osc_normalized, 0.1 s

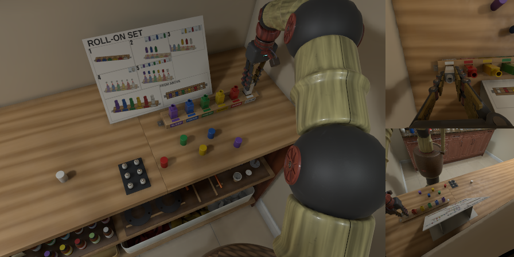R 781 159 84, -1 0 -100, -68 73 1, 25. Base. Camera 11 172 796, 55 14 -82, 33 -94 6

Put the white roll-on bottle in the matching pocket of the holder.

[-0.003, -0.003, -0.028, 0.000, 0.000, 0.000, 0.77, 0.000, 0.000, 0.000]
